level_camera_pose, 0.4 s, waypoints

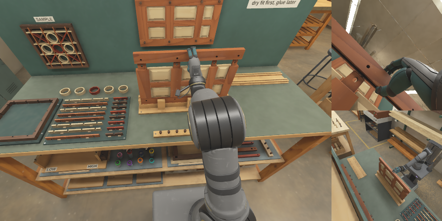R 101 324 598, -8 8 99, -1 -100 8, 39, tips 13 13 105, 20 64 105, 6 64 105. Base. Head -5 48. Camera 1493, 0 74 67, 100 0 0
R525581400492508599499400508039t500500500i500500500m500500500 B500500500 E500500

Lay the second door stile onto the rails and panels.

R525582400492508599499400508024t501520496i499490498m500490497 E499500
